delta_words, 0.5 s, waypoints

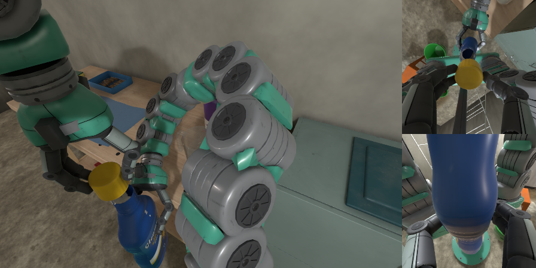R -168 466 201, -2 37 -93, -100 0 3, 52, tips 0 -35 145, 12 36 147, -12 34 147. L -163 239 183, 0 100 0, 99 0 16, 41, tips 0 30 145, 12 -28 146, -12 -27 146. Camera 1483, -5 67 74, 100 8 0

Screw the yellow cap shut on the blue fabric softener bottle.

R up 1 tipaway 0 close 15t500530490i500475494m500473493 L down 13 away 3 tipaway 9 ccw 8 tipleft 3 close 15t500470488i500524492m500522494
